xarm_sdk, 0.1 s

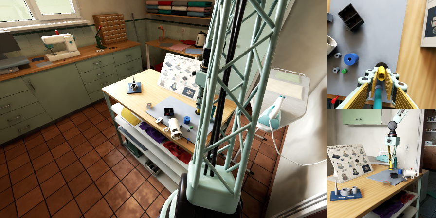R 324 -534 103, 0 0 -100, 0 -100 0, 20. Camera 37 146 642, 52 -57 -64, -74 -67 0
arm.set_servo_cartesian([324.3, -534.2, 102.9, 179.9, 0.0, 0.3])
arm.set_gripper_position(97)

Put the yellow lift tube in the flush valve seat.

arm.set_servo_cartesian([335.5, -532.9, 138.1, 180.0, 0.0, 0.5])
arm.set_gripper_position(0)
